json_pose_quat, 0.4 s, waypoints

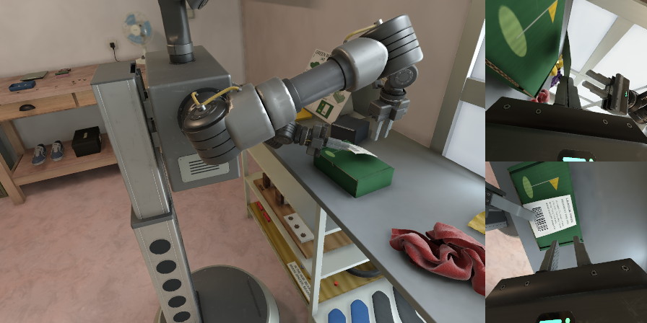R 616 -80 185, -2 14 -99, 99 11 -1, 28. L 538 -21 130, 82 -54 -20, 25 3 97, 0. Base. Camera -10 -798 654, 20 83 -53, 96 -28 -7
{"right": {"position": [0.616, -0.080, 0.185], "rotation": [0.054, -0.664, -0.745, -0.044], "gripper": 0.028}, "left": {"position": [0.538, -0.021, 0.130], "rotation": [0.579, 0.649, 0.423, 0.254], "gripper": 0.000}, "base": [0.000, 0.000, 0.000]}

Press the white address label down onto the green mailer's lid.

{"right": {"position": [0.612, -0.047, 0.145], "rotation": [0.054, -0.661, -0.747, -0.044]}, "left": {"position": [0.530, -0.022, 0.101], "rotation": [0.570, 0.651, 0.441, 0.238]}}
